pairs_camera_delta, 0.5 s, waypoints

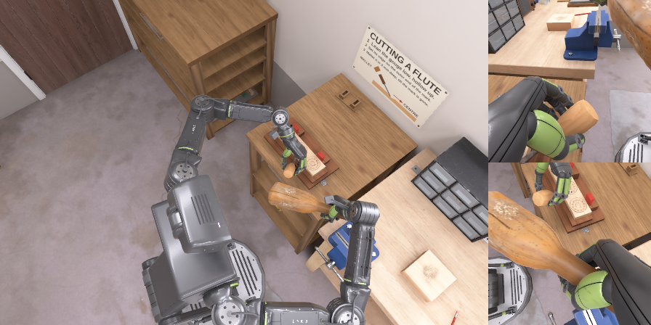R 279 189 1222, -37 62 69, 19 -68 71, 0, tips 17 49 120, 22 55 125, 6 44 121, -11 43 119, -27 53 108. L 185 27 1413, -20 79 58, -89 -39 23, 32, tips 16 -22 124, 22 -70 125, 4 -69 125, -13 -64 122, -27 -66 109. Base. Camera 2278, -2 -42 -91

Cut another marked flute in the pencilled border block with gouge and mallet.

R: position x=+19 y=-23 z=+36 rotation rx=+3.5 ry=+2.9 rz=+2.5 thumb thumb_x=+3 thumb_y=+34 thumb_z=-23 index index_x=-4 index_y=-30 index_z=-17 middle middle_x=-1 middle_y=-5 middle_z=-3 ring ring_x=+0 ring_y=+0 ring_z=+0 little little_x=+0 little_y=+1 little_z=+0 | L: position x=+0 y=+2 z=+1 grip=-15 thumb thumb_x=+3 thumb_y=-37 thumb_z=-14 index index_x=-1 index_y=+21 index_z=-6 middle middle_x=+1 middle_y=+11 middle_z=-4 ring ring_x=+1 ring_y=+4 ring_z=-1 little little_x=+0 little_y=+0 little_z=+0 | base forward=+0 left=+0 turn_left=+0.0
